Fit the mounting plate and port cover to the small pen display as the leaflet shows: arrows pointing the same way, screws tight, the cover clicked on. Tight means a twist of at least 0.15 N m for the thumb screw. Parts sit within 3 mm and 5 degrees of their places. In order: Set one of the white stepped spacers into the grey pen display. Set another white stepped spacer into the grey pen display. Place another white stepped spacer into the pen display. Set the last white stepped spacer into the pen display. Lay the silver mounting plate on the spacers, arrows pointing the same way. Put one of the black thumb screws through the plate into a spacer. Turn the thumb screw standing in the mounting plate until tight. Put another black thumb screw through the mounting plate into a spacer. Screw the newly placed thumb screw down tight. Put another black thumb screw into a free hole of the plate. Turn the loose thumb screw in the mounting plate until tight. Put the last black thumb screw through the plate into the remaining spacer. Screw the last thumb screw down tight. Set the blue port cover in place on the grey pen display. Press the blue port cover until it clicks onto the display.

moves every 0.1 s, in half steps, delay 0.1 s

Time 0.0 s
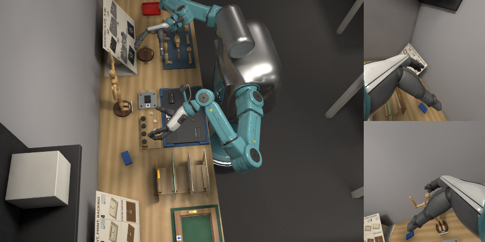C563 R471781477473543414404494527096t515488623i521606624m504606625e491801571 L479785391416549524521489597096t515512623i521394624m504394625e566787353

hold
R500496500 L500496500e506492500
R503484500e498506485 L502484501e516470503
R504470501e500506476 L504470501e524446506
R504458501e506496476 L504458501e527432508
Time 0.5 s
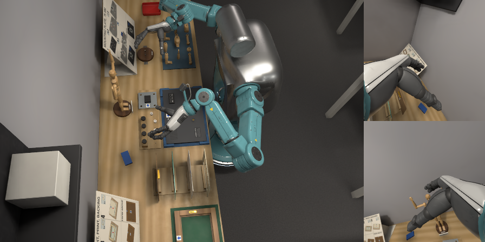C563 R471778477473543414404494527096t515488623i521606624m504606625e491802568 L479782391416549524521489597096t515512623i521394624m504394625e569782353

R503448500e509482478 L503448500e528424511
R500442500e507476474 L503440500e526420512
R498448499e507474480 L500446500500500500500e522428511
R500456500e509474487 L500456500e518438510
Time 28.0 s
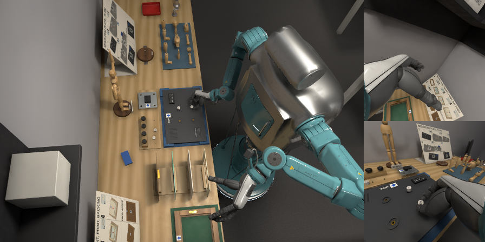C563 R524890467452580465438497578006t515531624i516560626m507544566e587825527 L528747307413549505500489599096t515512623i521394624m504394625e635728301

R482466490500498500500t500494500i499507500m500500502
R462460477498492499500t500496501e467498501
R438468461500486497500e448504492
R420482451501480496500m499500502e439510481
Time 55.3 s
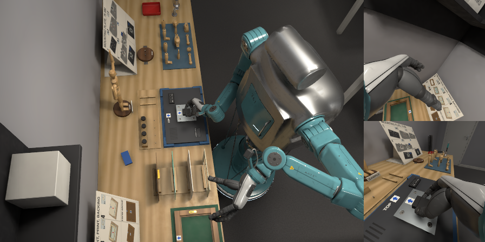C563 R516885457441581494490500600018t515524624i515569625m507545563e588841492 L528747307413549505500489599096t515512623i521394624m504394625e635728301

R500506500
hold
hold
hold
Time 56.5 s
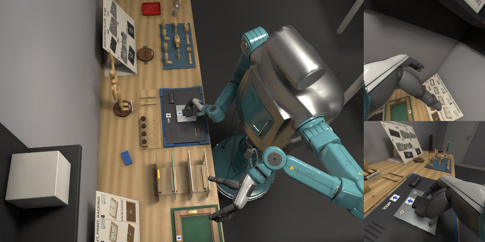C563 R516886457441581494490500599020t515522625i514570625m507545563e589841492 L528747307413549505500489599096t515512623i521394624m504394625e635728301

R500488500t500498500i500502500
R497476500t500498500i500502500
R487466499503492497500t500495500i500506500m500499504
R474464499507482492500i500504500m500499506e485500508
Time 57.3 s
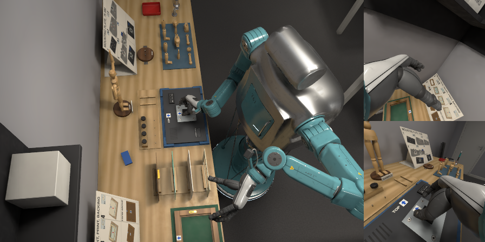C563 R506878456449585489467493594028t515517625i515576625m507544572e583840495 L528747307413549505500489599096t515512623i521394624m504394625e635728301

R453494496512466489500
R451494495511466491500
R451496495511466491500
R453496496512466489500
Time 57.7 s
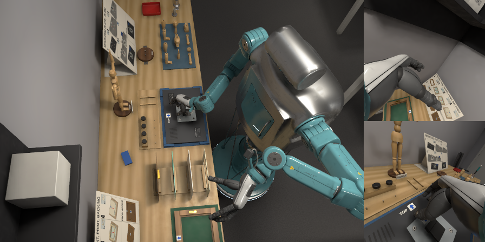C563 R497877455459590485444489582029t515517625i515577625m507544574e574838500 L528747307413549505500489599096t515512623i521394624m504394625e635728301

R452496497512466489500
R451498495512464489500e449480525
R451498495511464491500e448478523
R451500495512466489500
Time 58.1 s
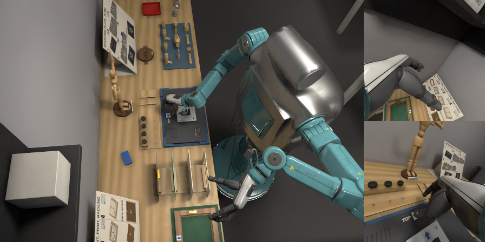C563 R487877454470594484425487564029t515517625i515577625m507544574e564834504 L528747307413549505500489599096t515512623i521394624m504394625e635728301

R453500493512466489500
R453500493512466489500
R454500494511466491500
R453502496511466491500
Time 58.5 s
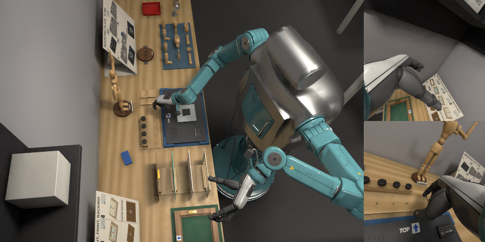C563 R477877452481597487410489543029t515517625i515577625m507544574e554830506 L528747307413549505500489599096t515512623i521394624m504394625e635728301

R451502495512464489500
R453502493512464489500
R453502493511466491500
R453504493511466491500
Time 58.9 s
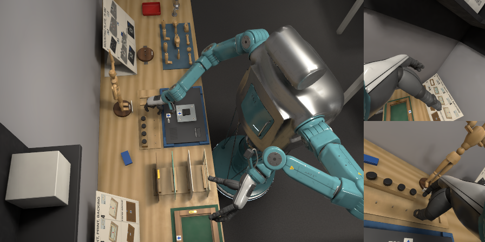C563 R468878451492599492402493518029t515517625i515577625m507544574e545825506 L528747307413549505500489599096t515512623i521394624m504394625e635728301

R453504493511466491500
R456504493511468491500
R466504497509476492500
R477502496507484495500
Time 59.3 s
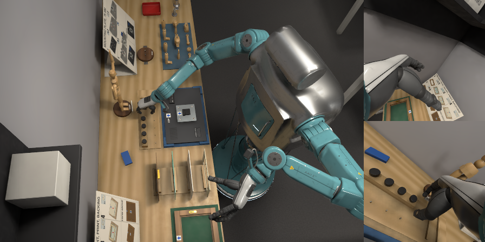C563 R459879451499600499400499496029t515517625i515577625m507544574e537820503 L528747307413549505500489599096t515512623i521394624m504394625e635728301

R489500498503492500500
R497500500500496500500
hold
R500500500
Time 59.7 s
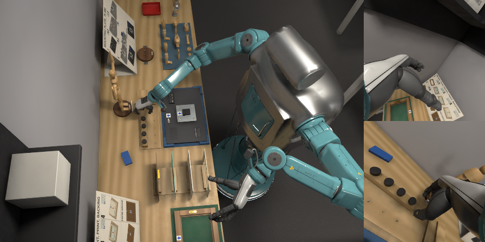C563 R458879451500600500400500492029t515517625i515577625m507544574e536819502 L528747307413549505500489599096t515512623i521394624m504394625e635728301

hold
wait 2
R498508493t501505500i500495500
R496518486t501506499e493500483
R495530482t500502500i500499500
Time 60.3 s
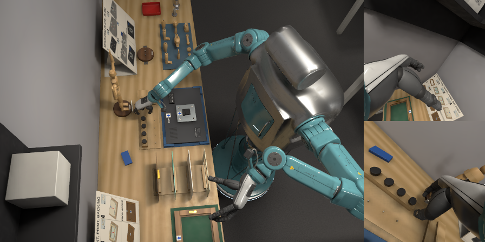C563 R458880450500600500400500492025t515519625i515575625m507544574e535820500 L528747307413549505500489599096t515512623i521394624m504394625e635728301

R495536482t500502500i500498500
R498532487t501509498i501491498m500500498
R500518494t500502500i500497500m499500500
R498508499t499498500i499502500
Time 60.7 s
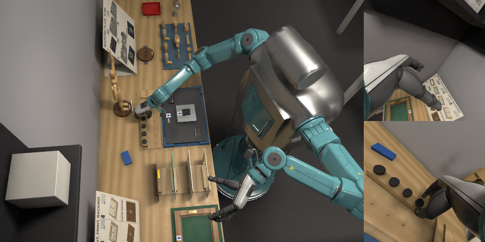C563 R457886447500600500400500492016t516525623i516568624m507544573e535821496 L528747307413549505500489599096t515512623i521394624m504394625e635728301

hold
R500500500m500500501
hold
hold
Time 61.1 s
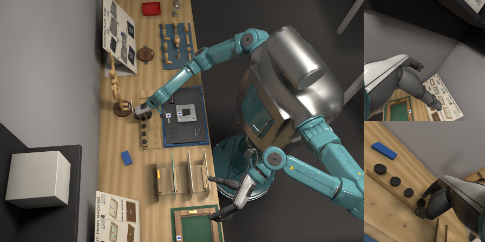C563 R457887446500600500400500492022t515521624i515573625m506544574e535821495 L528747307413549505500489599096t515512623i521394624m504394625e635728301

Rt500503500i500498500
Rt500505500i500496500
hold
Rt500504500i500496500
Rt500503500i500496500
Rt500503500i500496500
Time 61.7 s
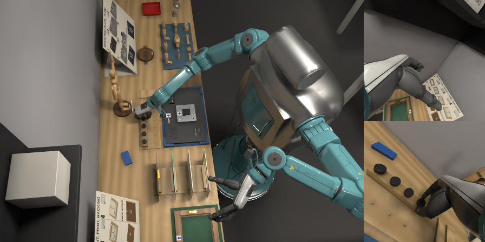C563 R457887446500600500400500492015t515526624i515569625m506544574e535821495 L528747307413549505500489599096t515512623i521394624m504394625e635728301

Rt500503500i500496500
Rt500503500i500496500
Rt500501500i500499500
Rt501505499i501495499m500500499
Rt501509497i502491497m500500497
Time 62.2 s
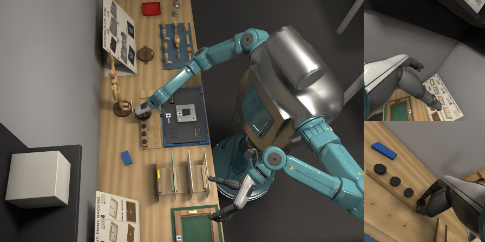C563 R457887446500600500400500492011t515528624i515566626m506544574e535821495 L528747307413549505500489599096t515512623i521394624m504394625e635728301

Rt501511497i502489497
Rt501511497i501488497m500500497
R500494500t501511497m500500497
R500484500t501512497m500500497
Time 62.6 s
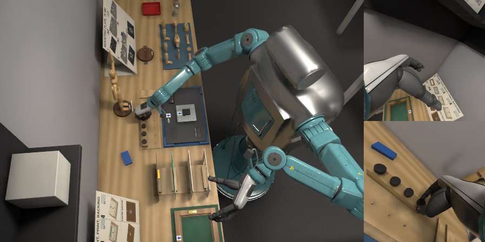C563 R457886446500600500400500492009t515529624i516564625m506544570e535821496 L528747307413549505500489599096t515512623i521394624m504394625e635728301

R500468500m500500497
R503456500500498500500i502488496m500500497
R516446506500492500500m500500497
R532444512500484500500m500500497
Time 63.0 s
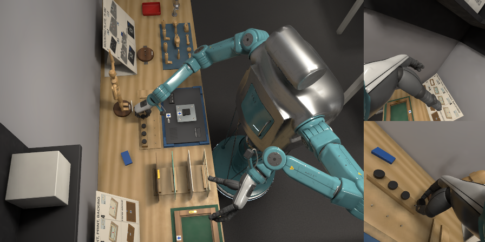C563 R458878447500600500401500489009t515529624i516564625m506544566e535819500 L528747307413549505500489599096t515512623i521394624m504394625e635728301

R550460522500476500500
R564482527500468500500m500501497
R573496529501464498500
R574500528500462497500e526464576
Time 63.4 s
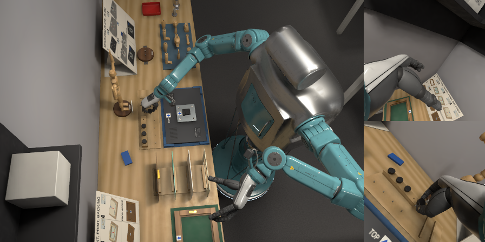C563 R470872452499600500405499469010t515529624i516564625m506545563e540815515 L528747307413549505500489599096t515512623i521394624m504394625e635728301

R574502528498462499500e523458574
R573502529498462499500
R574504528500462497500
R573504529500464497500
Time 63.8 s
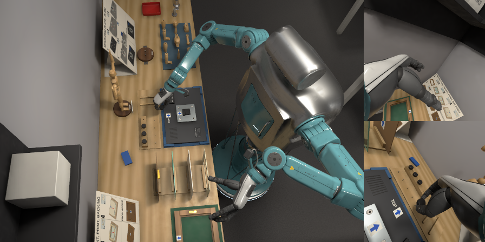C563 R485873457500600500417500445010t515529624i516564625m506545563e545806529 L528747307413549505500489599096t515512623i521394624m504394625e635729301

R573506529498464499500
R573508529500464500500
R565516526500466500500
R555522522498472499500
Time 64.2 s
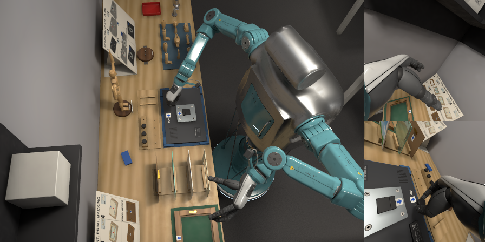C563 R500875463499600500433500426010t515529624i516564625m506545563e549796538 L528747307413549505500489599096t515512623i521394624m504394625e635729301

R535524515500482497500
R516522506
R503514500500498500500
hold
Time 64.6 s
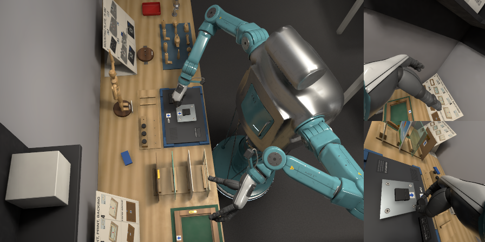C563 R505879465500600500440500420010t515529624i516564625m506545563e550796539 L528747307413549505500489599096t515512623i521394624m504394625e635729301

hold
hold
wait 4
R500504500499500502500
R500508500
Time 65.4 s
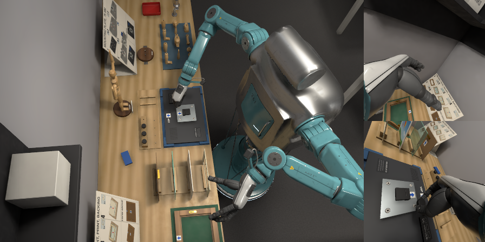C563 R505879465500600500440499420010t515529624i516564625m506545563e550796539 L528747307413549505500489599096t515512623i521394624m504394625e635729301

R500510500
R500510500
R500512500
R500512500
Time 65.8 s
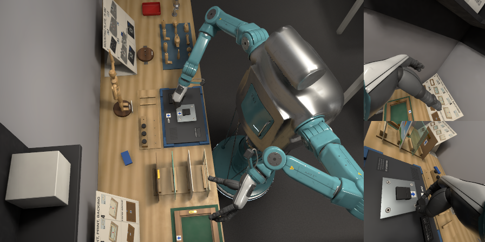C563 R505881465499600499440499420010t515529624i516564625m506545563e550797539 L528747307413549505500489599096t515512623i521394624m504394625e635729301

R500512500
R500512500
R500512500
R500510500
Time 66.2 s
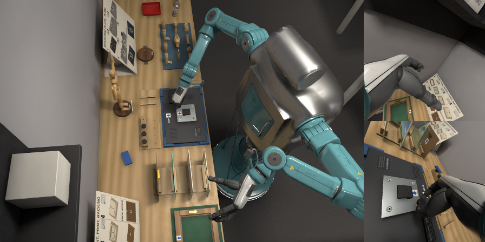C563 R505884465499600499440499420010t515529624i516564625m506545563e551799538 L528747307413549505500489599096t515512623i521394624m504394625e635729301

R500508500
hold
R500502500
hold
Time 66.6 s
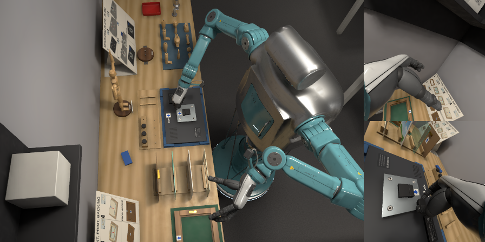C563 R505885465499600499440499420010t515529624i516564625m506545563e551800538 L528747307413549505500489599096t515512623i521394624m504394625e635729301

hold
Rt501507498i501493498m500500501
Rt500496500i500504500m500500502
Rt498495500i501505500m500500503
Rt493497500i506503500m500500503
Rt488502500i512498500
Rt486507500i514493500m500500502
Rt490508500i509492500
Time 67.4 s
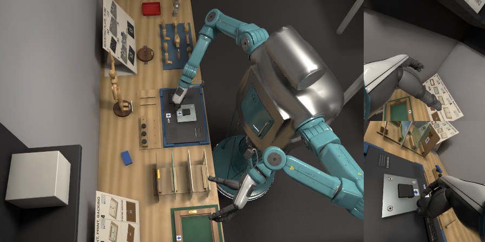C563 R505885465499600499440499420014t506527624i525566625m506545566e551800538 L528747307413549505500489599096t515512623i521394624m504394625e635729301

Rt499510500i501491499m500500502
Rt508512499i495488497
Rt511514498i492486496
Rt512508499i494491497
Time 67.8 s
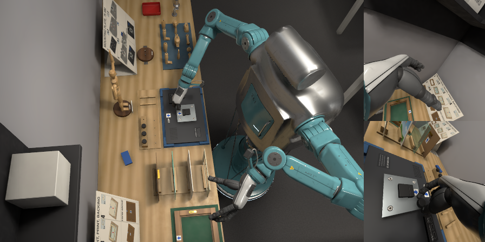C563 R505885465499600499440499420000t502536624i529556624m506545568e551800538 L528747307413549505500489599096t515512623i521394624m504394625e635729301

Ri495492497
Rt512508498i495492496
Rt512509497i494491495
Rt512510496i494491495m500500501
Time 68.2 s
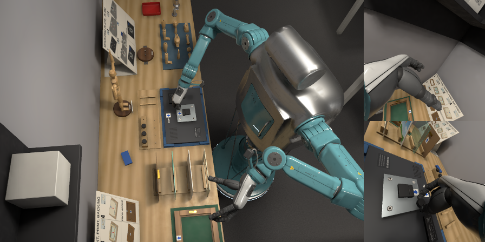C563 R505885465499600499440499420003t505534624i526558625m506545568e551800538 L528747307413549505500489599096t515512623i521394624m504394625e635729301

Rt513511496i494490495
Rt512513496i495489496
Rt511514496i496487496
Rt509515495
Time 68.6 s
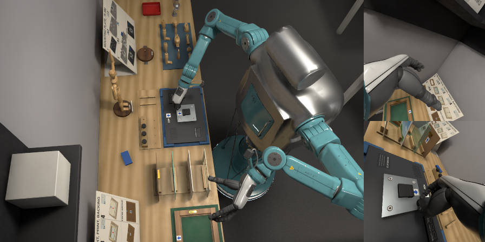C563 R505885465499600499440499420009t512530624i518563625m506545569e551800538 L528747307413549505500489599096t515512623i521394624m504394625e635729301

Rt504499500i498501500
Rt502496500i499504500
Rt500496500i499505500
Rt496497499i504503499
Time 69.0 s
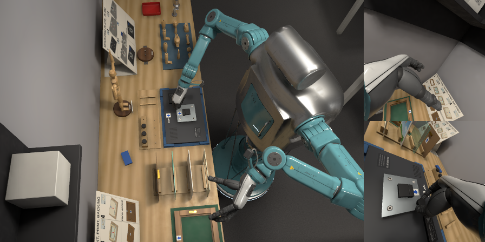C563 R505885465499600499440499420013t516527625i515566625m506545569e551800538 L528747307413549505500489599096t515512623i521394624m504394625e635729301

Rt489501499i510499499
Rt485505500i515495500
Rt486508500i513493500
Rt494509500i505492500
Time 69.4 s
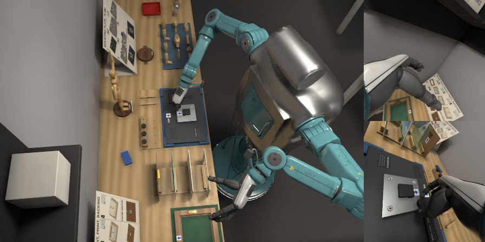C563 R505885465499600499440499420012t504528624i528565625m506545569e551800538 L528747307413549505500489599096t515512623i521394624m504394625e635729301

Rt504512499i497489498
Rt510513498i492486496
Rt513509499
Ri494491497
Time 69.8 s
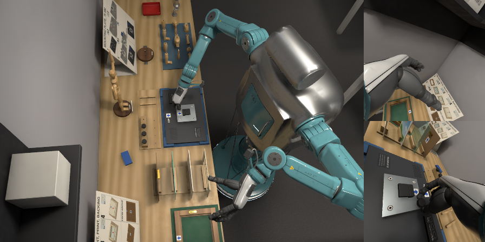C563 R505885465499600499440499420001t501535624i528557624m506545569e551800538 L528747307413549505500489599096t515512623i521394624m504394625e635729301

Rt513509499i495492497
Rt512510497i494491496
Rt513511497i494491496
Rt513512496i494490495
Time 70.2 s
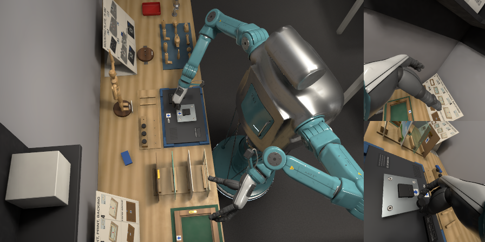C563 R505885465499600499440499420005t505532625i525559625m506545569e551800538 L528747307413549505500489599096t515512623i521394624m504394625e635729301

Rt513513495i495489495
Rt512515495i496488495
Ri497487496
Rt504500500i496501500
